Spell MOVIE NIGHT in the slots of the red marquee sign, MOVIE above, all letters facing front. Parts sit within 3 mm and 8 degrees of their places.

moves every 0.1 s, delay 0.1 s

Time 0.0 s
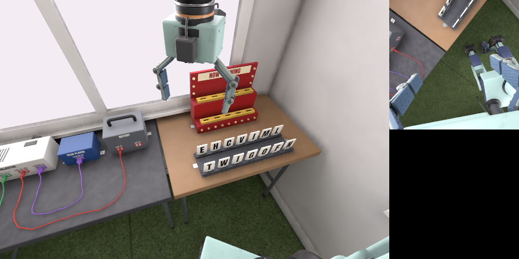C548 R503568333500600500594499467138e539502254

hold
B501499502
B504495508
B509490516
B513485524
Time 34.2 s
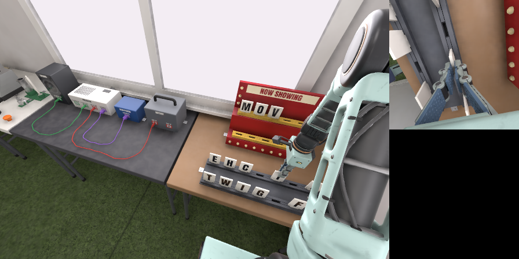C548 R595667340500600500533500594005e564525303

hold
R500499500
R500492500
R500484500e491492493
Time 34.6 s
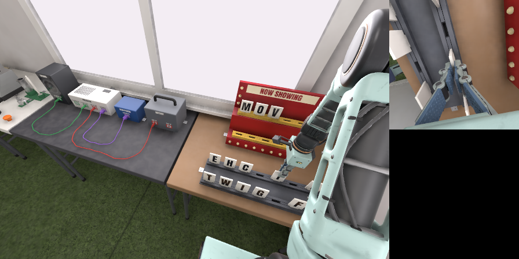C548 R595667340500600500533500594004e564524303

R502474504
R503466511
R506461520
R508461528
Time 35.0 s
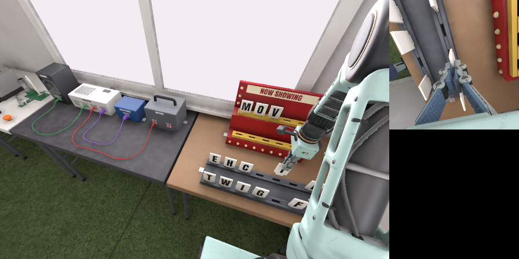C548 R596654344500600500533500594004e560520298

R511463533
R512464536
R511466537
R511467539
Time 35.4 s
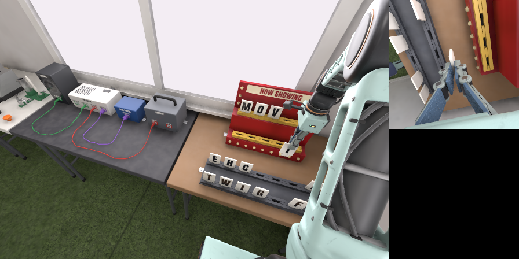C548 R601637358500600499533501594004e559519298

R512468540
R513471541e506518520
R514476542e508524524
R514480545
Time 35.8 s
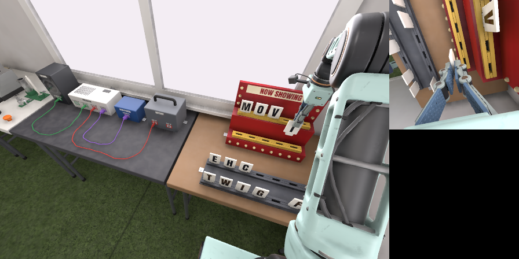C548 R607623376500600499533501594004e561526305

R514490542
R512500537
R508508527
R505510517
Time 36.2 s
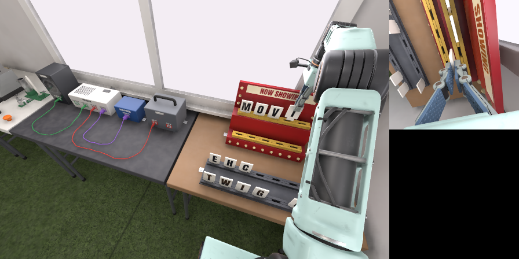C548 R612620393500600499533501594004e568541317

R503506508
hold
hold
hold
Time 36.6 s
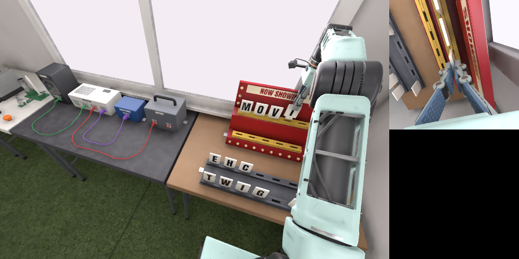C548 R613622396500600500534500594004e571548320

hold
R500502500
R500505501
R500506501
R500506500
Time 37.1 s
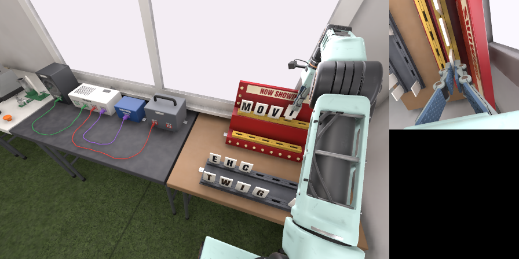C548 R614623396500600500533500594004e571548320

R500505500
R500505500
R500506500
R500506500
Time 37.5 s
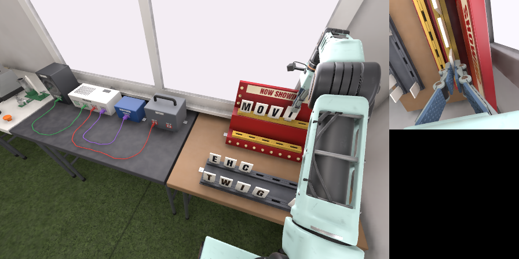C548 R614625396500600500533500594004e571548320

R500505500
R500505500
R500505500
hold
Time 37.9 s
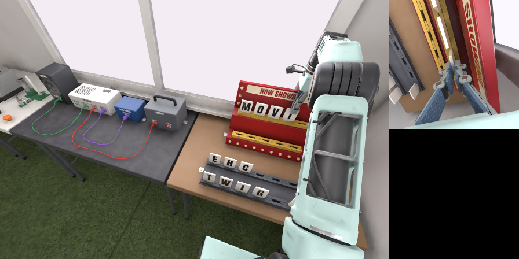C548 R613628396500600500533500594004e571549320

R500502500
hold
hold
R500502500500500500514
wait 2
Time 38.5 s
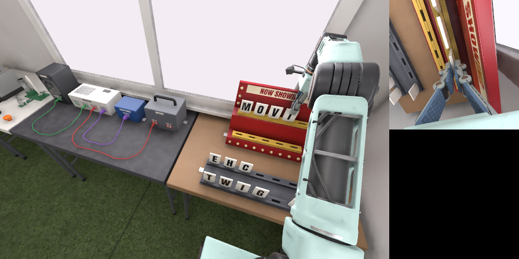C548 R614628396500600500533500594006e571549321

hold
hold
hold
R500495500
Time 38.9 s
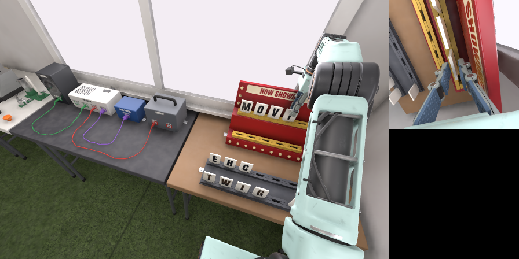C548 R613629396500600500533500594020e570549320

R500487500
R496479499
R488473496
R475479491
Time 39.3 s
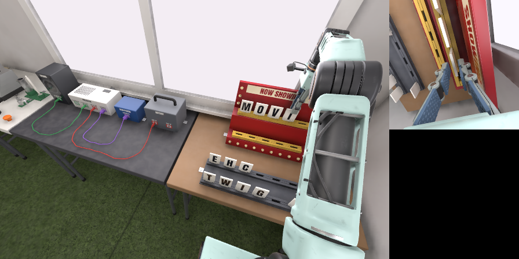C548 R613624396500600500533500594020e570547320

R461495485
R452508482
R451514481e467472484
R452516481
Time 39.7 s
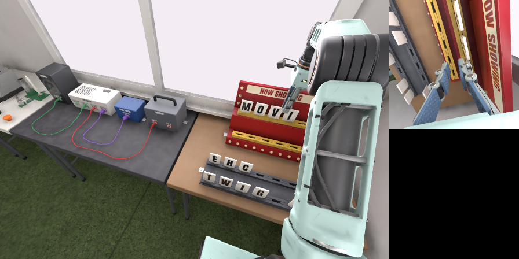C548 R597620390500600500533500594020e560533313

R452518481
R452519482
R452520482
R453521482
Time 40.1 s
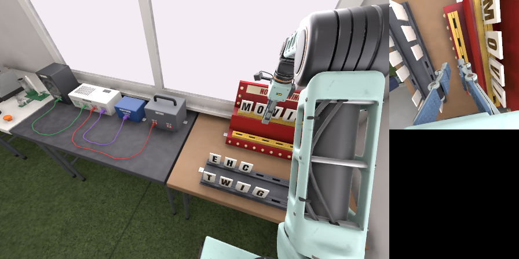C548 R576628382500600500533500594020e547525306

R453522482
R455523483
R454524483
R454525482
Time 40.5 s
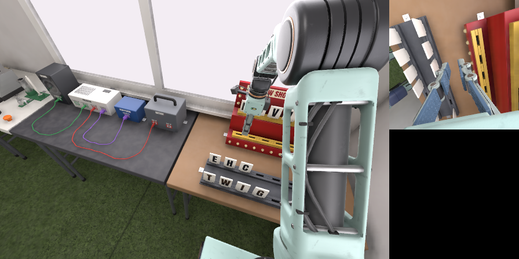C548 R555638375500600500533500594020e539521302

R455527482
R459528484e479505501
R464528487e480507504
R473524490e486507505
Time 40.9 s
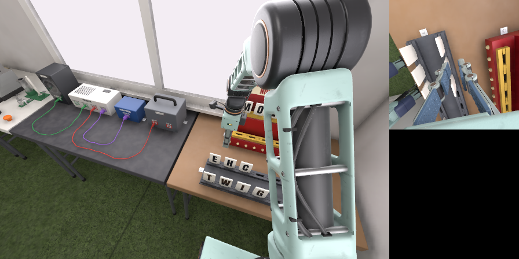C548 R536650367500600500533500594020e530522302

R484520494e492507506
R493514497e497505505
Re499502502
hold
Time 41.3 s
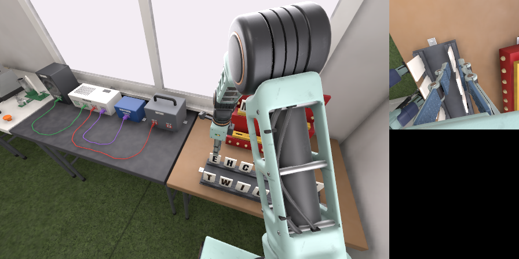C548 R527659364500600500533500594020e526525304

hold
R500500500
R500503500
R500507499
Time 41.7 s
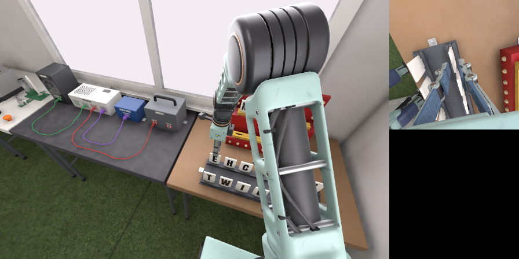C548 R527659364500600500533500594020e526525305

R500511499
R500514499
R501515499
R501512500
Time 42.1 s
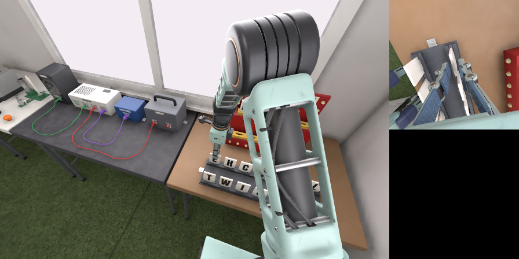C548 R527664364500600499533500594020e525527307

R500507501
hold
hold
R500500500500500500480
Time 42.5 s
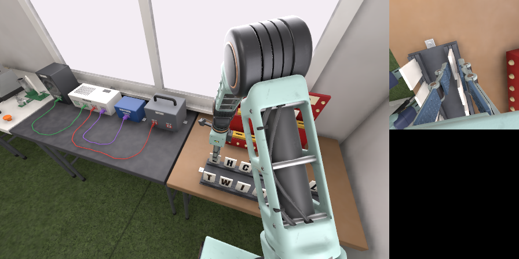C548 R527667364500600500533500594020e525529309

hold
hold
hold
hold
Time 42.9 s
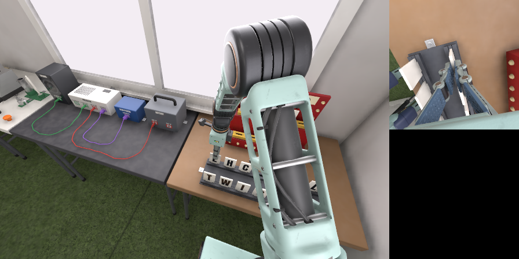C548 R527667364500600500533500594005e525529309

hold
R500498500
R500491500
R501483500
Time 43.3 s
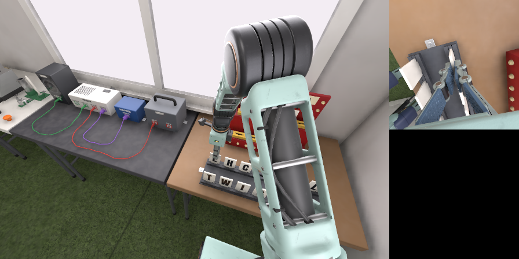C548 R527666364500600500533500594004e525529309

R505473504
R512465509
R526464512
R538467513
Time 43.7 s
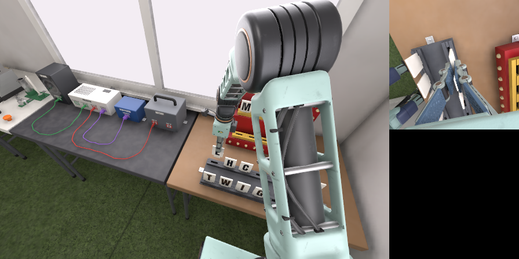C548 R532653366500600500533500594004e528524304

R544472512
R548474512e518495498
R549477510e517497499
R549478509e519499500
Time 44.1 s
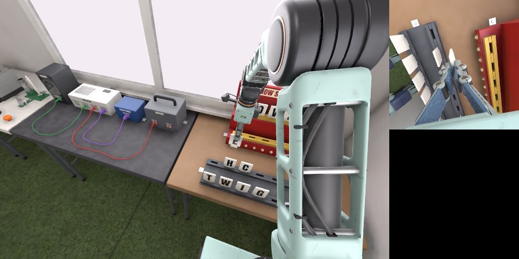C548 R551641371500600500533500594004e536521302

R551479508e520501501
R551480507e520502503
R551482507e520504504
R552482508e521506506
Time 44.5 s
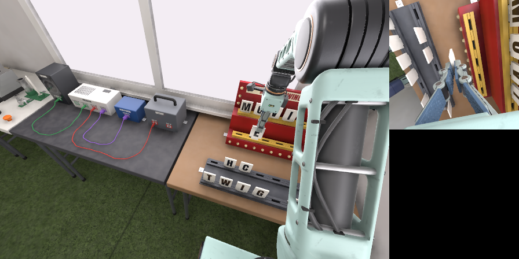C548 R574631375500600500533500594004e545521302

R551483508e521508507
R552484508
R552486509
R552486510
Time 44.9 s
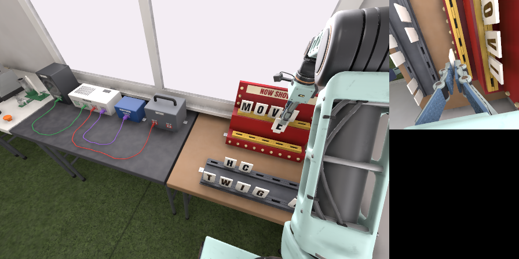C548 R597624378499600500533501594004e555525306

R551488512
R550491515
R545496519
R538501521
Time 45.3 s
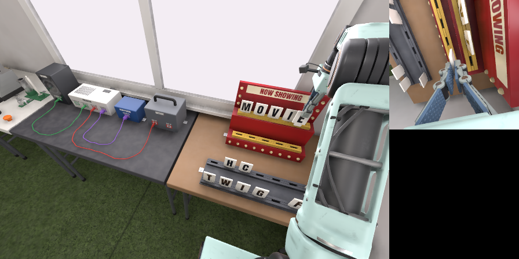C548 R619619384499600499533501594004e569535312

R524507518
R511509514
R504505508
hold
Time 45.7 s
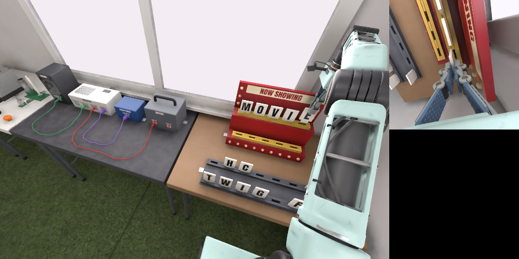C548 R629622390499600500533501594004e579551318

R500500501
hold
hold
hold
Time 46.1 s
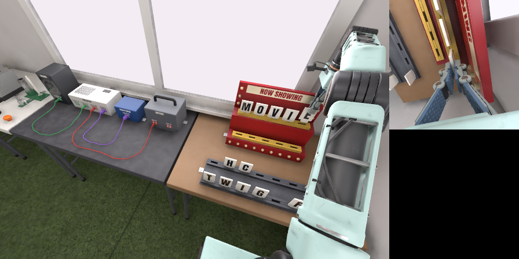C548 R629622391500600500533500594004e580552318

R500502500
R500505500
R500506501
R500505501
R500505500
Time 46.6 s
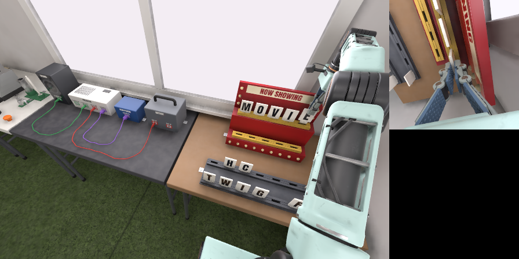C548 R629624391500600500533500594004e580552319

R500505500
R500505500
R500506500
R500506500
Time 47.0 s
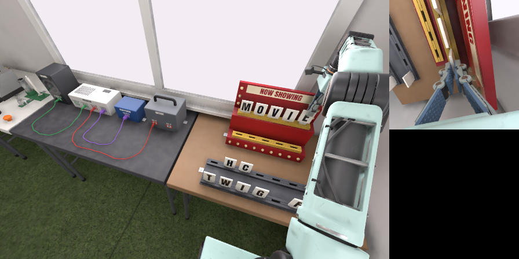C548 R629626391500600500533500594004e580553319

R500505501
R500504501
R500503501
hold
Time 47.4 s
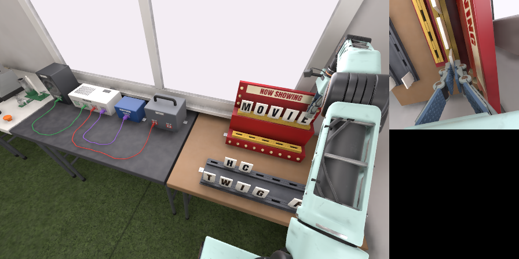C548 R629628391500600500533500594004e580553319

hold
R500500500
hold
hold
hold
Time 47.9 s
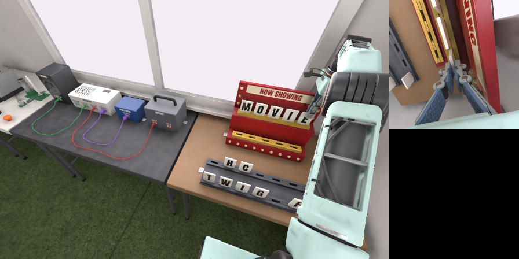C548 R629628391500600500533500594004e579553319

R500501501500500500514
hold
hold
hold
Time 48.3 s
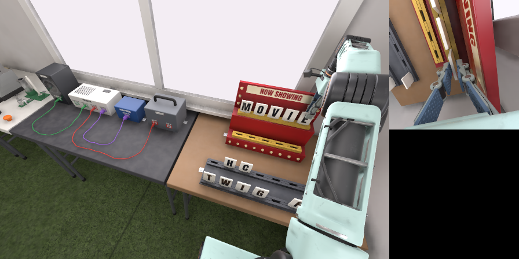C548 R629629391500600500533500594019e579553319

R500496500
R500490500
R500482497
R500475491
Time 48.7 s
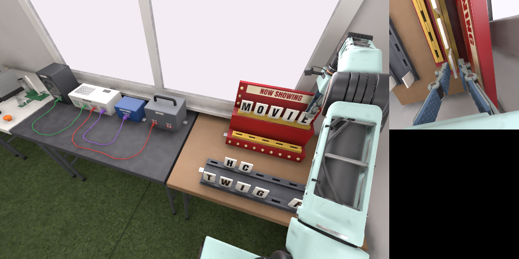C548 R629626391500600500533500594020e579553319

R499476481
R498490468
R496504457
R496512451
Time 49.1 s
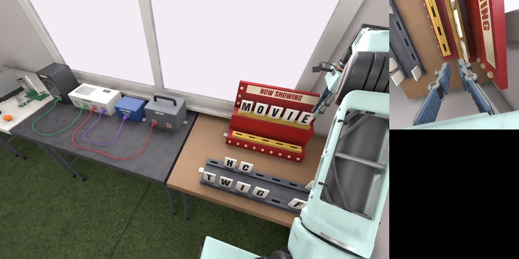C548 R628619380500600500533500594020e576541313

R496516449
R496518449
R496519451
R496521451e492482480
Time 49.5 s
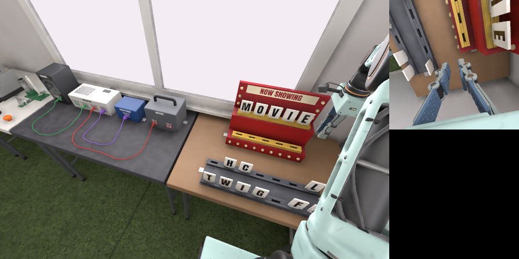C548 R626626359500600501533499594020e571525300

R496521452
R496522452
R497523452
R496523454
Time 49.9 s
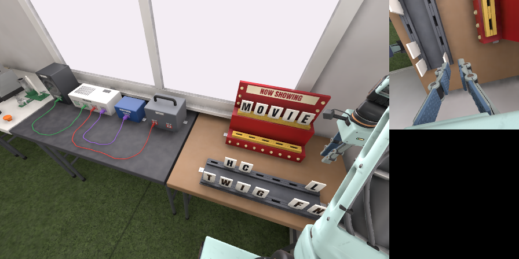C548 R624636337500600501533499594020e569517291

R496524455
R496526454
R497527457
R497528463
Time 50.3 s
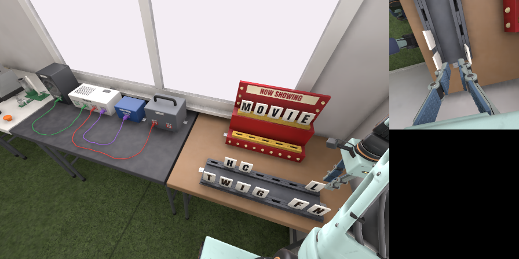C548 R622647317500600501533499594020e571514284

R497526470
R498521481e508506505
R499515490e506506507
R500508496e504504504
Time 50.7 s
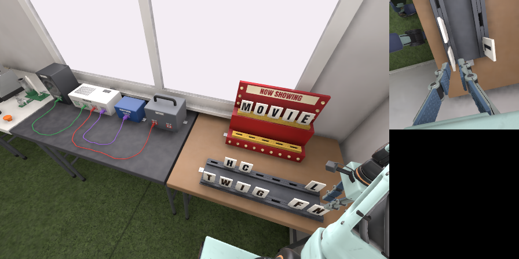C548 R621658306500600501533500594020e575516283

Re501501501
R500500500
hold
R500501500
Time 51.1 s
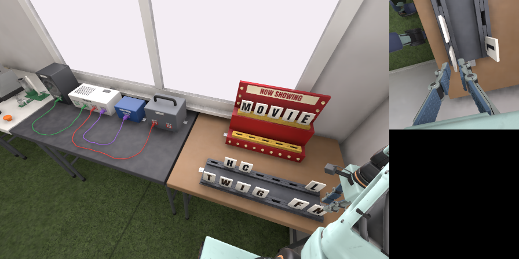C548 R621659305500600500533500594020e576517284

R500505500
R499509500
R499514500
R499516500
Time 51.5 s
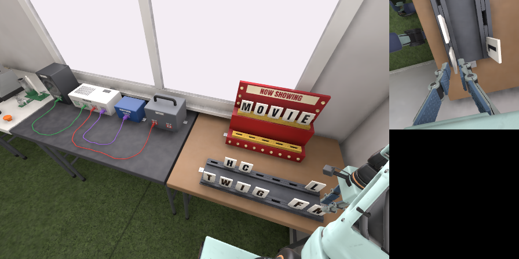C548 R621662305500600500533500594020e577518285

R500513500
R500509500
R500505500
hold
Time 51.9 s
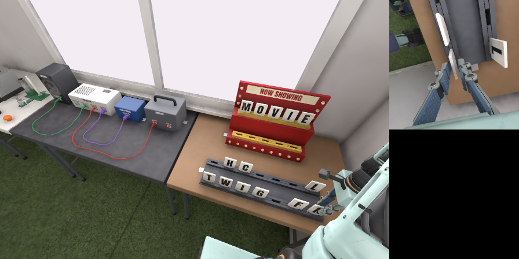C548 R620667305500600500533500594020e581521287

hold
R500499500500500500480
hold
hold
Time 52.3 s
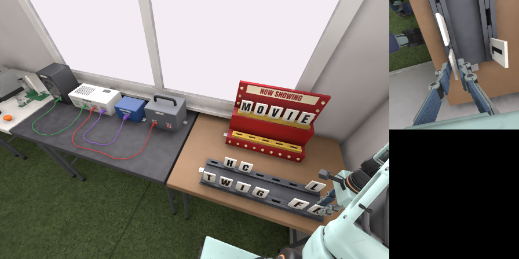C548 R620667305500600500533500594016e581521287

hold
hold
hold
R500499500
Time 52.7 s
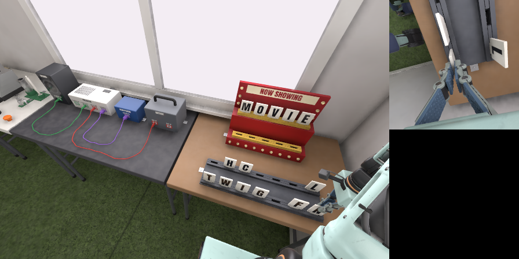C548 R620667305500600500533500594005e581521287

R500492500
R500483501
R499472502
R498464505
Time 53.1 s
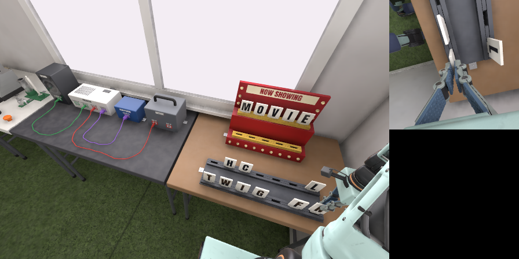C548 R620662306500600500533500594004e579519286

R491461515
R484462526
R477471534
R472480537
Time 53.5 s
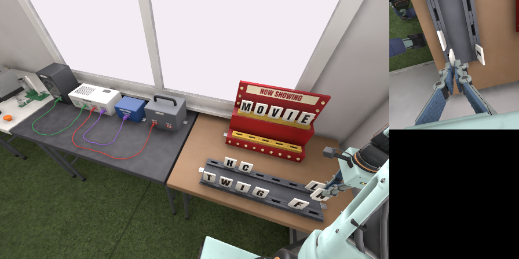C548 R616645314500600500533500594004e568512280

R469486540
R467490541
R467493541
R467495540
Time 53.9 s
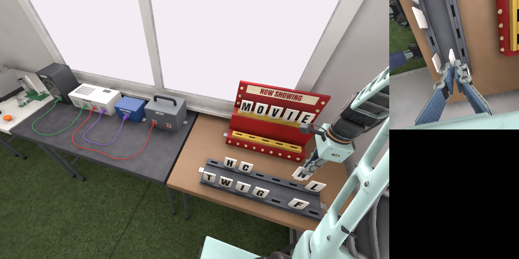C548 R602639331500600499533501594004e560511282

R467497540e486506516
R467499541e486507518
R467500541e488509519
R468501541e489510520
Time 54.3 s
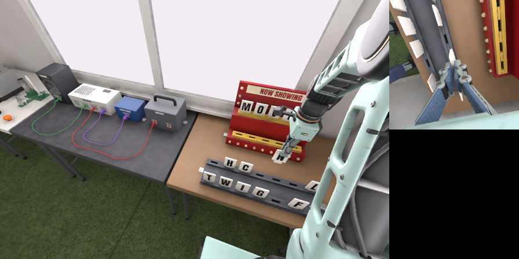C548 R587638349500600499533501594004e554513289

R468502541e489512521
R469502542e489514522
R470503543e489517523
R471505543e490519524
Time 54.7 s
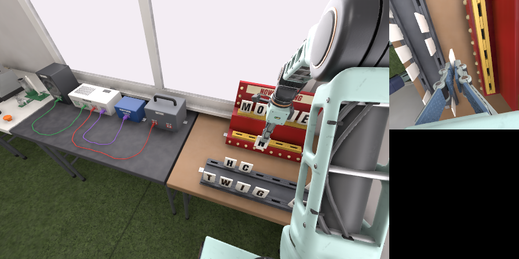C548 R574639368500600499533501594004e549519299

R472507544e490522526
R476509544e491525527
R482511541
R489513535
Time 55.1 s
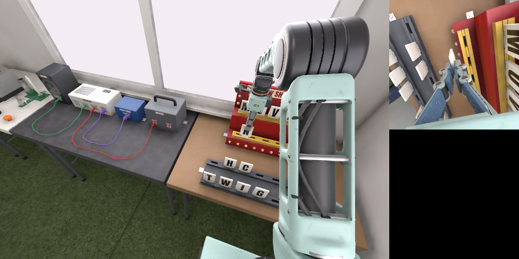C548 R563642387500600499533501594004e544529312

R497512524
R501510516
R502506507
hold
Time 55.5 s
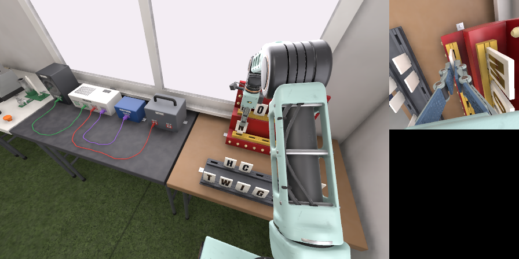C548 R561647397500600499533501594004e544540320

R500499499501500500500
hold
R500500500
R500501501
